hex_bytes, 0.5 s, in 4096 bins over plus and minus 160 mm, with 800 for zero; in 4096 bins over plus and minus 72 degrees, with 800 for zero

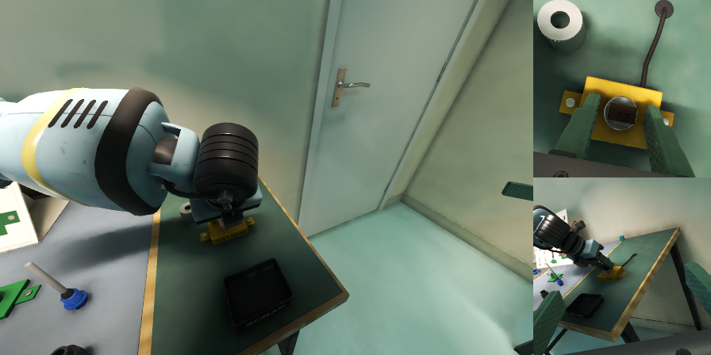R 325 145 149, -85 7 53, 53 19 83, 110. L -89 283 274, -21 87 45, 91 1 41, 41. Base. Camera 331, 0 56 83, 100 0 0

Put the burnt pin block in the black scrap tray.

8008008008008008000008068027FC800800800FDD800800800
